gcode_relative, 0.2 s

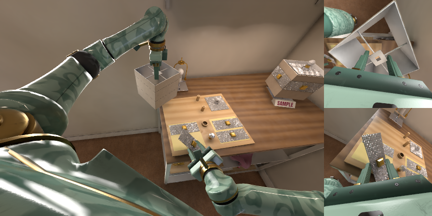R 361 11 67, 65 50 -57, 76 -35 55, 41. L 546 308 231, -1 1 -100, 90 44 0, 50. Base. Camera 125 38 571, 55 32 -77, 50 -87 0

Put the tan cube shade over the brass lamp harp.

T1 G91 G1 X1.0 Y0.8 Z2.4 A7.6 B6.8 C-6.4 S42.3
T2 G91 G1 X0.0 Y0.0 Z0.0 A0.0 B0.0 C0.0 S39.9
